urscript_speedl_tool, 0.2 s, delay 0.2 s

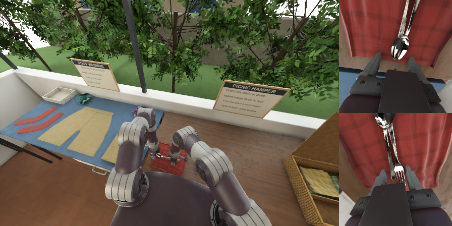R 39 939 327, -1 100 1, 29 0 96, 54. L -118 942 383, 1 100 0, -29 0 -96, 76. Base. Head 15 48. Camera 955, 0 74 67, 100 0 0

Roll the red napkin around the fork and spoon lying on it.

speedl(in_tool([0.004, 0.003, -0.001, 0.00, 0.00, 0.04]), a=5) # right
rq_move(117) # right
speedl(in_tool([0.000, 0.000, 0.000, 0.00, 0.00, 0.00]), a=5) # left
rq_move(49) # left
set_base([0.000, 0.000, 0.00])
set_head([0.00, 0.00])
